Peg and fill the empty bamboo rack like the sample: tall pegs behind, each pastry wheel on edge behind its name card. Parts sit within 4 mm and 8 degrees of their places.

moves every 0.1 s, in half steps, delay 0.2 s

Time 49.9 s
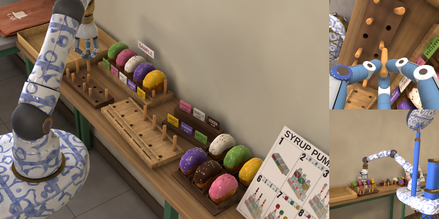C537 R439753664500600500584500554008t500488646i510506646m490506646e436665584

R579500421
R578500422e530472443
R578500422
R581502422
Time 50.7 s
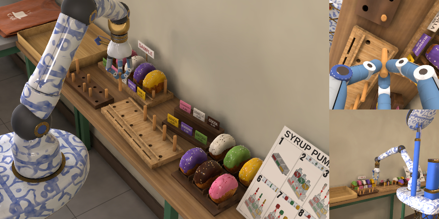C537 R472755630500600500584500554008t500488646i510506646m490506646e447654562

R539534463
R520530483
R506518494i494497497m506495496
hold
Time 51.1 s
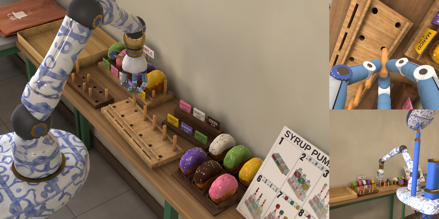C537 R482762620499600500584501554008t500488646i510506646m490506646e451655560

R499500499
hold
R500500500
R501504501
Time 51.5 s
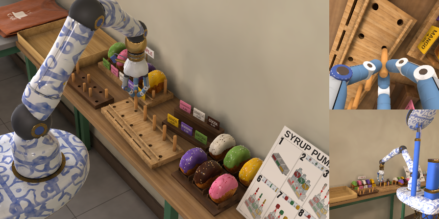C537 R483763619500600500584500554008t500488646i510506646m490505646e451655560

R500508500497498500500
R500508500
R500510500
R500510500
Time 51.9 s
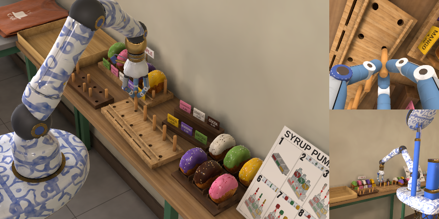C537 R483764620500600499584501554008t500488646i510506646m490505646e452656561

R500510500
R500510500
R500510500t500506497i495496497m507497496
R500510500
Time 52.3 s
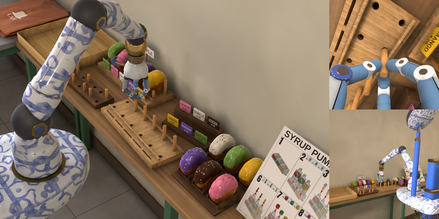C537 R483767620500600498584501555008t500488646i510506646m490505646e453657562

R500510500
R500510500
R500510500
hold
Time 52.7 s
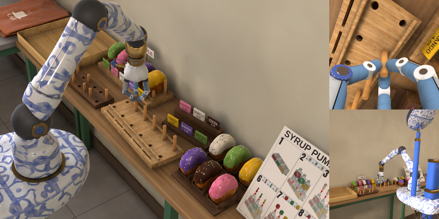C537 R483769620500600498584501555008t500488646i510505646m490506645e453658562

R500502500
Ri494497497m506496497
hold
Rt500504498i495498498m504497498
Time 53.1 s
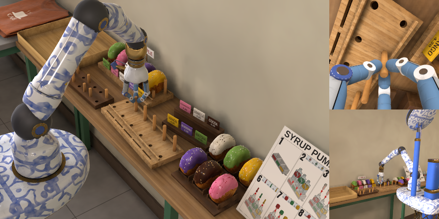C537 R483770620500600498584501555008t500488646i510505646m490506645e454658563

Rt500501499i499499499m502499499
Rt500499500i501500500m500501500
Rt500499500i501500500m499501500
Rt500498500i502501500m498501500
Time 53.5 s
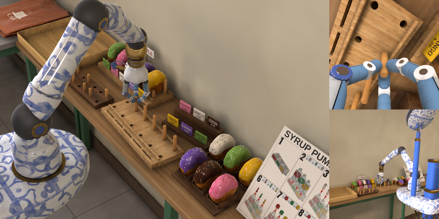C537 R483770620500600499584501555009t500487646i511506646m489506646e454658563

Rt500498500i502501500
Rt500495500i505503500m496502500
Rt500495500m495502500
Rt500496501
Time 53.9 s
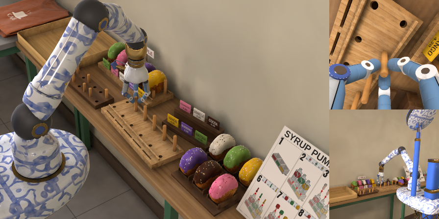C537 R483770620500600499584501555015t500484646i514507646m487508646e454658563

Ri502502501m497502501
R500496500t500499501
R499482499t500499500
R497460500
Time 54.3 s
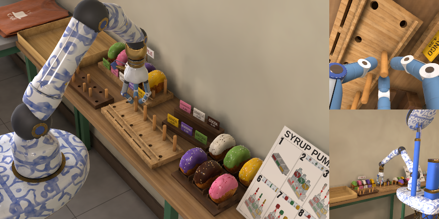C537 R483770620500600498584501555024t500480647i517510647m483510647e454658563

R496432504
R490412510
R471420527
R448442550
